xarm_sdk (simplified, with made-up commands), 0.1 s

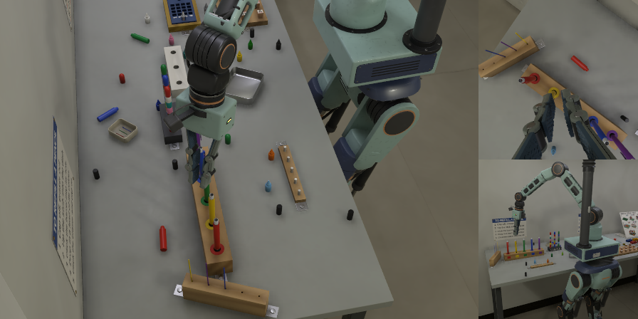R 492 373 990, 14 14 -98, 75 -66 1, 14. Base. Camera 600 1131 1921, -16 -63 -76, -97 24 0
arm.set_servo_cartesian([492.2, 372.8, 989.6, 179.1, -11.5, 48.8])
arm.set_gripper_position(86)
base.move(0.0, 0.0, 0.0)

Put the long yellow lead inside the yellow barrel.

arm.set_servo_cartesian([512.1, 424.5, 988.6, 179.3, -11.7, 48.7])
base.move(0.0, -0.2, 0.0)
